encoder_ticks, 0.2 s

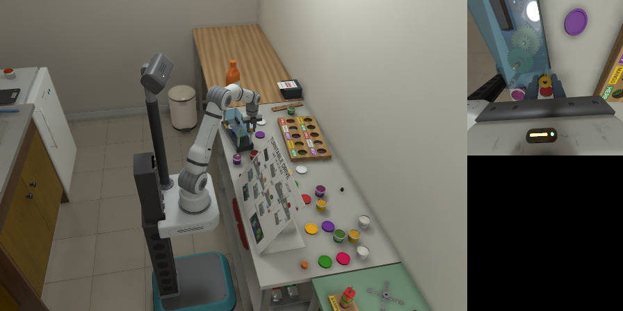R joints -47 31 94 0 55 134, 446 409 142, 0 0 -100, 100 5 0, 25. Torso joints 606. Base. Camera -8 -1206 1462, 16 72 -67, 98 -20 1
1516,2397,3118,2045,2677,3576,25,606,0,0,2048

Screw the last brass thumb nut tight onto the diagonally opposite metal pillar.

1516,2394,3122,2048,2671,3814,22,606,0,0,2048
